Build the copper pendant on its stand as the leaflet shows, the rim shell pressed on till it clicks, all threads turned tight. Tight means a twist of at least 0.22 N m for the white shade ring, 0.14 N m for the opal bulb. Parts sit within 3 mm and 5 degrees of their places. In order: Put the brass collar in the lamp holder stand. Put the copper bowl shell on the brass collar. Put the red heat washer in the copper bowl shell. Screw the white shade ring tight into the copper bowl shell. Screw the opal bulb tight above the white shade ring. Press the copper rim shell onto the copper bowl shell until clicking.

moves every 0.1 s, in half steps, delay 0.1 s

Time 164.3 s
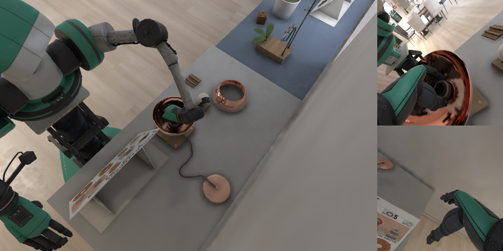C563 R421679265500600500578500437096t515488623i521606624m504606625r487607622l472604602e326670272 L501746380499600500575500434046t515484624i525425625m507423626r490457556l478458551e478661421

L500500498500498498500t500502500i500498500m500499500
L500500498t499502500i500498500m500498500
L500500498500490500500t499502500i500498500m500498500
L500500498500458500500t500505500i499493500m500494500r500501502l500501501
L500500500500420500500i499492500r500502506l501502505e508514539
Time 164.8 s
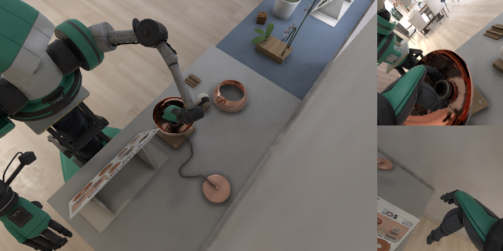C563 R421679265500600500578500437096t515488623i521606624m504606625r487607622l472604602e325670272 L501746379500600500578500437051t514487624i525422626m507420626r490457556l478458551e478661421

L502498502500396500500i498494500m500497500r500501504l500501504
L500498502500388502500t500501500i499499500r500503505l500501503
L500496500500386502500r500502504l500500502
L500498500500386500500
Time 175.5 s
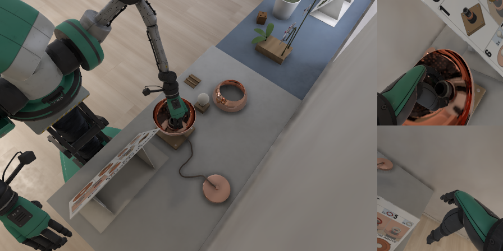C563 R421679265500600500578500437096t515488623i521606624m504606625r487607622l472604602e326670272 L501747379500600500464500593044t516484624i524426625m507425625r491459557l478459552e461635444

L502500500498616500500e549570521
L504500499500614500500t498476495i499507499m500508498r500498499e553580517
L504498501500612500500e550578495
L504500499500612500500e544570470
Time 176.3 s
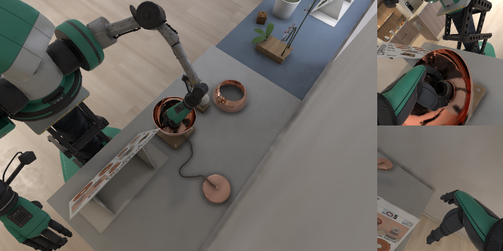C563 R421679265500600500578500437096t515488623i521606624m504606625r487607622l472604602e326670272 L501747380500600500593500537044t517483624i524424625m506423626r490457556l478458551e477657437

L500500498500614500500e507522436
L500502498500614500500e505520449
L500500498500610498500e500506458
L500500498500576500500
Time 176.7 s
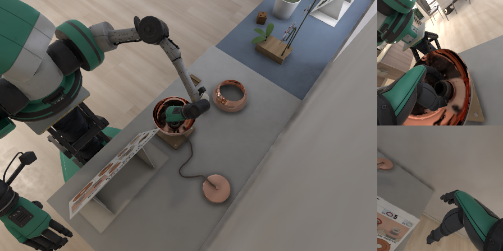C563 R421679265500600500578500437096t515488623i521606624m504606625r487607622l472604602e326670272 L501747380500600500592500462044t515482624i524424625m507423626r490457556l478458551e479662425

L498500498502534500500
L498500498502508500500
hold
hold
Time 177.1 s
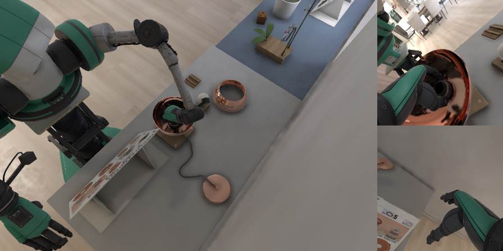C563 R421679265500600500578500437096t515488623i521606624m504606625r487607622l472604602e326670272 L501747380500600500575500433044t515482624i524424625m507423626r490457556l478458551e478662422

Lt499488498i499505499m500507498
L498500498500498500500t500499500i500501500m500501500
Lt500501500i500499500m500499500
Lt500501500i500498500m500498500
L500500500500498500500t500501500i500498500m500498500
L500500500500490500500t500502500i500497500m500497500
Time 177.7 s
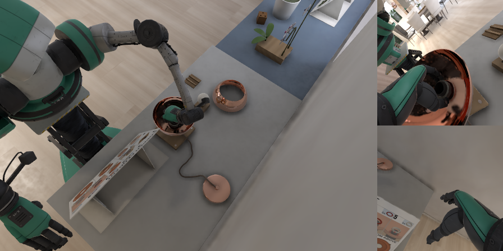C563 R421679265500600500578500437096t515488623i521606624m504606625r487607622l472604602e326670272 L501747380500600500575500434048t515485624i525423625m507421626r490457556l478458551e478662422

L500500500500458500500t499506500i500494500m500495500r500501502l500501501
L500500500500420500500t500505500i499495500m499497500r500500504l501502505e506512540
L500498502500396500500i499497500r500501504l500501504
L500498502500388500500r500503504l501502504
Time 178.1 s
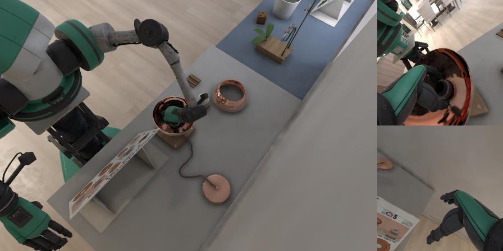C563 R421680264500600500578500437096t515488623i521606624m504606625r487607622l472604602e326670272 L501747379500600500590500456057t515489624i524417625m507417626r490458558l478459552e479663425

L500496500500388500500r500502505l501502503
L500498500498386500500l501502503
L500498500498386500500r500500504l500500502e482500603
L500498502498386500500
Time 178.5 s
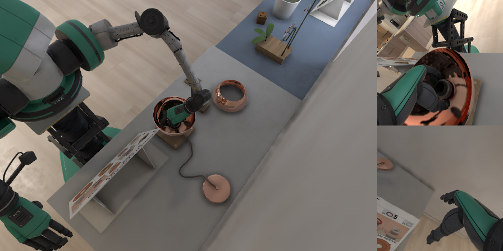C563 R421679265500600500578500437096t515488623i521606624m504606625r487607622l472604602e326670272 L501747379501600501595499531059t515490624i524417625m506417626r490460563l479462557e478663440

L500496502498388500500l500499501
L498498500498388500500l500500501
L497498496498386500500
L497498494498386500500
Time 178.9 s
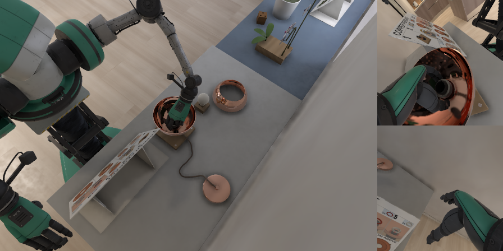C563 R421679265500600500578500437096t515488623i521606624m504606625r487607622l472604602e326670272 L501747380500600501546499589059t515490624i524417625m506417626r490460566l479461559e472661459

L495498497500388500500
L496500499500394500500
L500500502500424500500
L500500502500456498500
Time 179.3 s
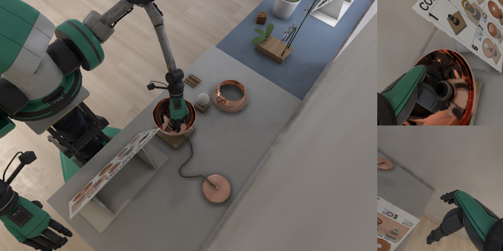C563 R421679265500600500578500437096t515488623i521606624m504606625r487607622l472604602e326670272 L501747379499600500471500596059t515490624i524417625m506417626r490460566l478461559e464643456

L500500502500476500500
L500500502502482500500
L500500502502482500500
L500498498500482498500
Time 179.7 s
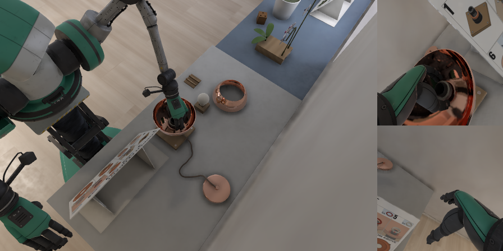C563 R421679265500600500578500437096t515488623i521606624m504606625r487607622l472604602e326670272 L501747379499600500449500586059t515490624i524417625m506417626r490460566l478461559e460635446

L500498498500480498500e496492486
L500500500500480500500e500498498
L499502504502480502500e500500502
L498502502502480502500
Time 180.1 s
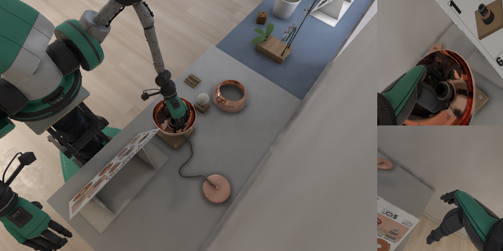C563 R421679264500600500578500437096t515488623i521606624m504606625r487607622l472604602e326670272 L501747378500600499438501579059t515490624i524417625m506417626r490460566l478461559e459632442

L500500500500482500500e497498496
L500498498500464500500e501500496
L500498498500430500500e510510501
L500498500500402500500t500495500i500505500m500505500e527530504
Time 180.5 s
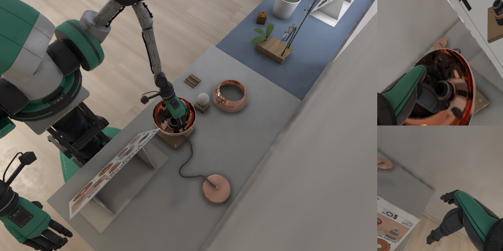C563 R421680265500600500578500437096t515488623i521606624m504606625r487607622l472604602e326670272 L501747379500600500426500567059t515490624i524417625m506417626r490460566l478461559e459632441

L496504503500390500500t500489500i500511500m500511500e550558509
L498502502502408500500t500497500i500502500m500502499e552566509
L498500502502448502500t500491499i500504500m500504499r500500499l501499499e534546509
L500500500t501484497i499505499m500507497r500500497l501499498e516528512
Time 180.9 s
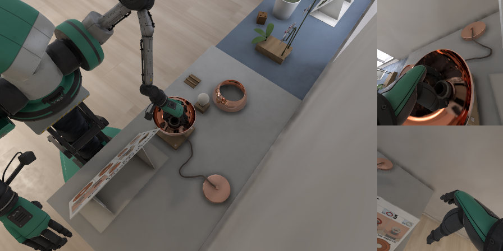C563 R421679265500600500578500437096t515488623i521606624m504606625r487607622l472604602e326670272 L501747379500600500400500507047t515485624i524423625m506422626r490460566l478461559e467641443

Lt502479496i499510498m500510497l501499497e508518515
L502498500500502498500r500500497e508520517
Lt502479496i499511499m500511498r500500497l500500498e506516517
L502496500498520500500i499511499r500500497l500500498e502522540
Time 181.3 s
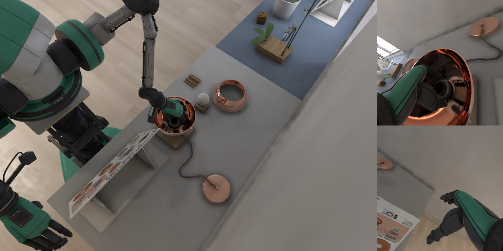C563 R421679265500600500578500437096t515488623i521606624m504606625r487607622l472604602e326670272 L501747379500600500400500500045t515483624i524423625m506423625r490460563l479460556e469646445

L502496500498558500500r500500497l500500498
L502498500500592500500t502478496r500500497l500499498
L500498500500608498500e466494563
L500500500498608500500r500499498l500499498
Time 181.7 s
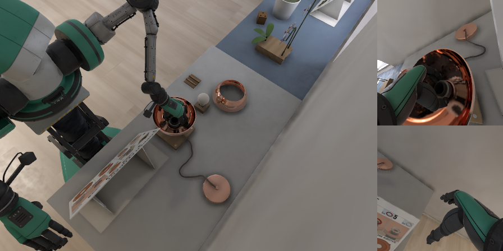C563 R421679265500600500578500437096t515488623i521606624m504606625r487607622l472604602e326670272 L501747379499600500406499533045t515484624i524424625m506424625r490460559l479460554e468650457

L500500500498598500500e469422452
L502500500498588498500
L502498498498580498500r499499499l500499499e481426379
L502498498498572500500e497472422
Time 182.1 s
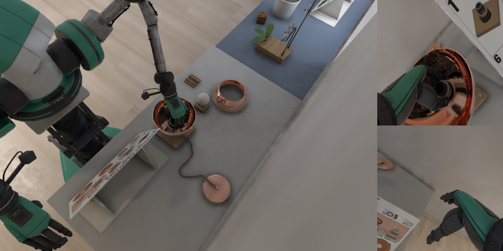C563 R421679265500600500578500437096t515488623i521606624m504606625r487607622l472604602e326670272 L501747379500600500448500585044t516483624i524424625m506424625r490459558l478459552e462637450

L500500500500568502500e511504466
L502498500500574500500t500477495i499509498m500508498r500499499e523522493
L500498498498590500500e536544509
L500498498498604500500e547566520
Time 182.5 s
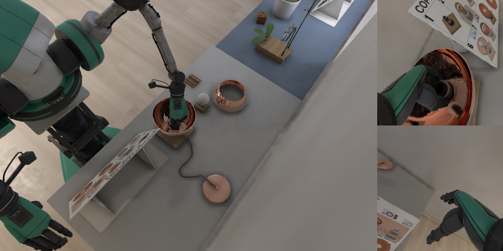C563 R421679265500600500578500437096t515488623i521606624m504606625r487607622l472604602e326670272 L501747379500600500495500600045t517484624i524425625m506425625r490458557l478458551e463636440

L500498498500612500500e551582521
L502498500500612500500e551588507
L502498502500612500500e545576475
L502498500500612500500t498477495r500499499e537562450
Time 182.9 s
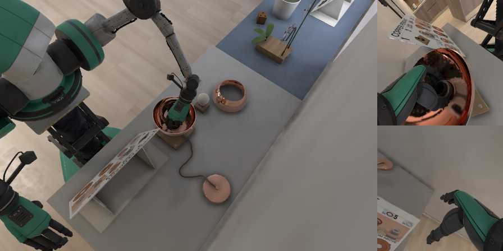C563 R421679265500600500578500437096t515488623i521606624m504606625r487607622l472604602e326670272 L501748379500600500564500577044t517484624i524424625m506425625r490458556l478458551e472650443

L502498498500614500500
L500500498500612500500e520538428
L500500498500614500500e513532434
L500500500502614500500t499480496m500511497e507526447
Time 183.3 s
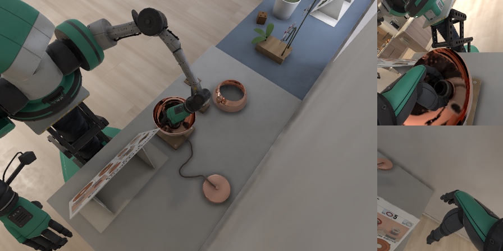C563 R421679265500600500578500437096t515488623i521606624m504606625r487607622l472604602e326670272 L501748380500600499599500510044t516482624i524423625m506423626r490457556l478458551e478659432

L500500500502614500500
L498500498502596500500
L498498498502558500500e495494478
hold
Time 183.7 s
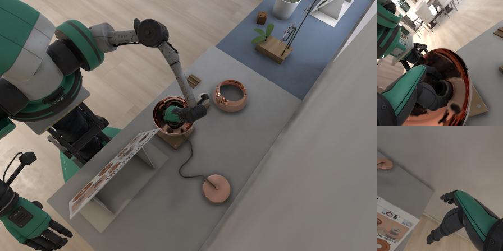C563 R421680265500600500578500437096t515488623i521606624m504606625r487607622l472604602e326670272 L501748380499600500580500440044t514482624i524423625m506423625r490457556l478458551e478662422

hold
Lt502479496
hold
hold
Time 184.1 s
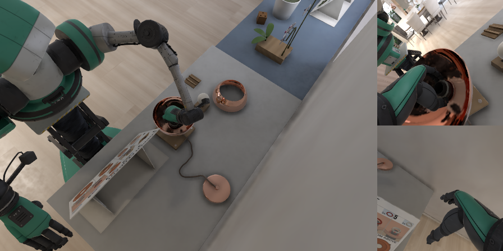C563 R421679265500600500578500437096t515488623i521606624m504606625r487607622l472604602e326670272 L501748380500600500574500433044t514483624i524423625m506423625r490457556l478458551e478662421

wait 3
Lt501487498i499507499m500506499
L498498500500498500500t500498500i500501500m500501500
Lt500501500i500499500m500499500
L500498500500498500500t500501500i500498500m500498500
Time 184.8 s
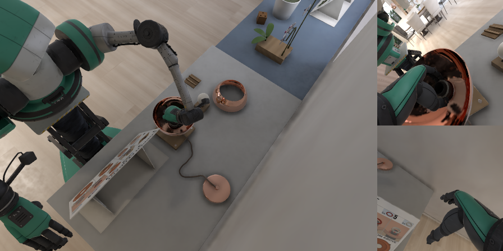C563 R421679265500600500578500437096t515488623i521606624m504606625r487607622l472604602e326670272 L501747380500600500575500433046t515483624i524423625m506423626r490457556l478458551e478662421

L500498500500498500500t500501500i500498500m500498500
L500500500500490500500t500502500i500497500m500497500
L500500500500458500500t500506500i500495500m500495500r500502502l500501502
L500500500500420500500t500505500i499496500m500496500r500501504
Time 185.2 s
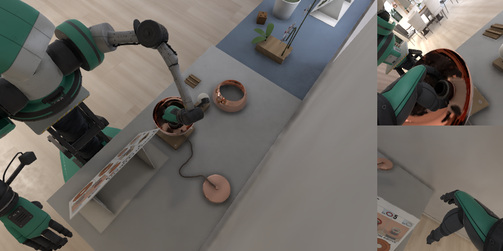C563 R421679265500600500578500437096t515488623i521606624m504606625r487607622l472604602e326670272 L501747379500600500576500436050t514486624i525421625m506420626r490457556l478458551e478662421

L500498500500396500500r500502507l501502505
L500498500500388500500t501501500r500501506l501501503
L500496500500388500500r500500504e498500583
L500498500498386500500r500500502l501501503
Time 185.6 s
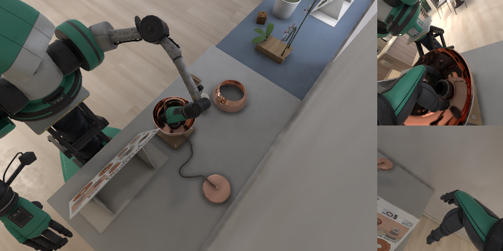C563 R421680265500600500578500437096t515488623i521606624m504606625r487607622l472604602e326670272 L501747379500600501600500493059t514490624i524417625m506417626r490459562l479460555e479663430

L500496500498386500500r500500502
L500498500498386500500
L500498500498388500500r500500502l500500502
L498498500498388500500
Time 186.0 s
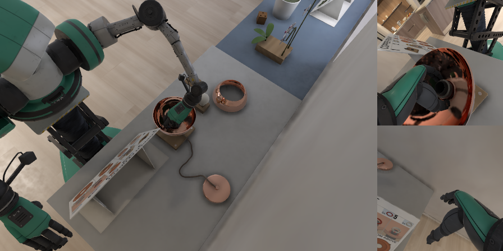C563 R421679265500600500578500437096t515488623i521606624m504606625r487607622l472604602e326670272 L501747379500600501576499565059t515490624i524417625m506416626r490459565l479461558e476661449

L498498498498388500500
L497498496498388500500r500501500
L497498496500388500500
L498498498500392500500
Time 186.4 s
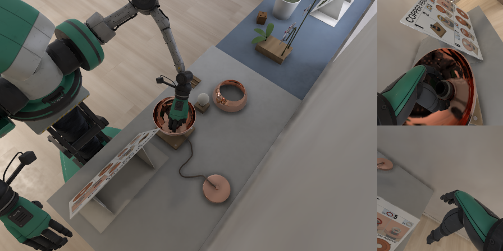C563 R421679265500600500578500437096t515488623i521606624m504606625r487607622l472604602e326670272 L501748379499600500499500600059t515490624i524417625m506416626r490460566l479461559e466649459

L498500500502420498500
L500500502502452498500
L500500502500474500500
L500500502500478500500
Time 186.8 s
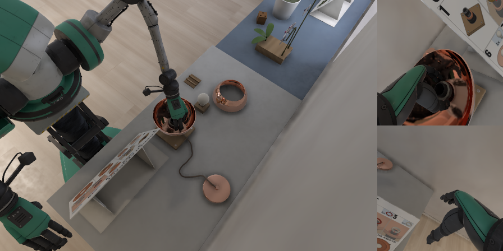C563 R421680264500600500578500437096t515488623i521606624m504606625r487607622l472604602e326670272 L501747379500600500454500589059t515490624i524417625m506416626r490460566l479461559e461636448

L500500500500478500500
L500500498502478500500e493488477
L498500498502478500500
L498502500502476500500e497498496
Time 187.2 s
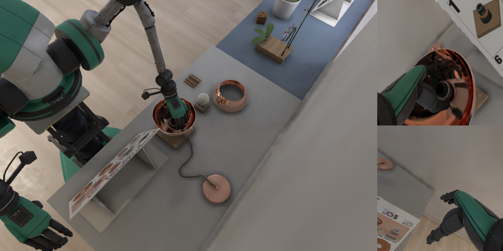C563 R421680265500600500578500437096t515488623i521606624m504606625r487607622l472604602e326670272 L501747379500600500439500579059t515490624i524417625m506416626r490460566l479461559e459632441

L500498502500476500500
L500500500500458500500e504502497
L500498500500428500500e512508496
L498500500500402500500t500495500i500505500m500505500e529530506
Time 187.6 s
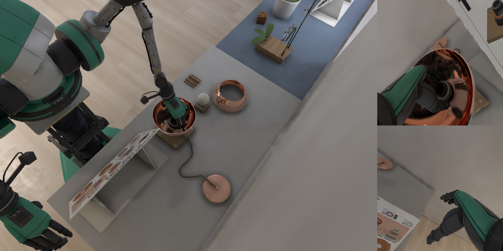C563 R421679265500600500578500437096t515488623i521606624m504606625r487607622l472604602e326670272 L501747379500600499426500567059t515490624i524417625m506416626r490460566l479461559e459632441

L498502500500392500500t500489500i500511500m500511500e548558509
L498502502502408502500t500492500i500508500m500508500e550566509
L500500502502448502500t500495500i500502500m500502499e534548509
Lt501488498i499503499m500505498r500500498l500500498
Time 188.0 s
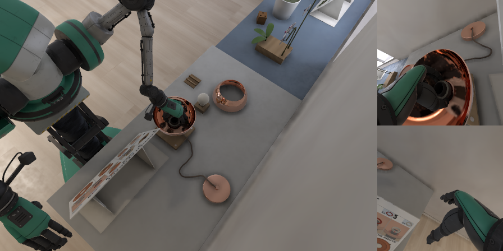C563 R421680265500600500578500437096t515488623i521606624m504606625r487607622l472604602e326670272 L501747378500600500400500507047t515485625i524424626m506422626r490460566l479461559e467641442

Lt502480496i499508499m500509497r500500497
Lt502479496l501500497
L500498500498502500500t502478496i499512498m499512497r500500497l501499497
L502498500498522500500t501479496m499513497r500500497
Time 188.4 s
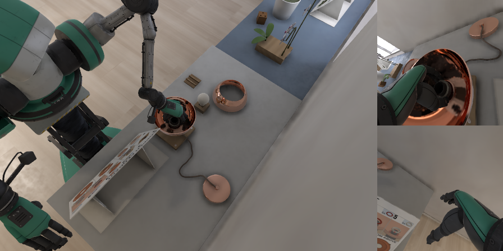C563 R421679265500600500578500437096t515488623i521606624m504606625r487607622l472604602e326670272 L501747379500600500400500500045t515483624i524423625m507422625r490460563l479461557e468644443

L502498500500558500500l500500498
L500498502500592500500t501478495m500511497r500500497l500500498
L500498502500608500500e472496562
L500500500498612498500r500499497l500499498e470466514
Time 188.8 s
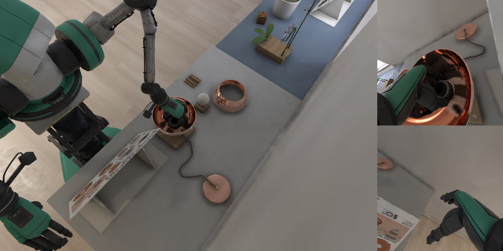C563 R421680265500600500578500437096t515488623i521606624m504606625r487607622l472604602e326670272 L501747379499600501406499533045t516483625i524424625m505424625r490460560l479460555e466645452

L502500500498610498500
L502498500498608498500
L504498497498610498500t499477495r499499499l500499498e500470417
L504498497498612500500e523516462
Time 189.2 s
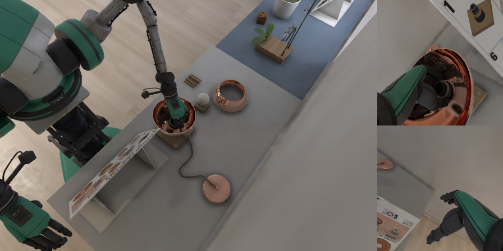C563 R421679265500600500578500437096t515488623i521606624m504606625r487607622l472604602e326670272 L500747379500600500454500589045t517484624i524425625m506424625r490459558l479459553e461636446

L502498500500614502500i499508499m501508498r500499499e541550502
L502498500500614502500e549570517
L502498498500614500500t498476495r500499499e553584517
L504498499498612500500e550582495
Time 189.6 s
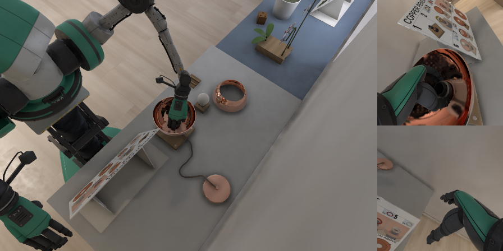C563 R421679265500600500578500437096t515488623i521606624m504606625r487607622l472604602e326670272 L500748379500600500530500595045t517485624i524425625m506425625r490458557l478459551e467642443

L504498499498612500500e542570468
L504500497500612500500e535558447
L501500496500612498500i498511498m500511497r500499499
L501500496500612500500e517536433
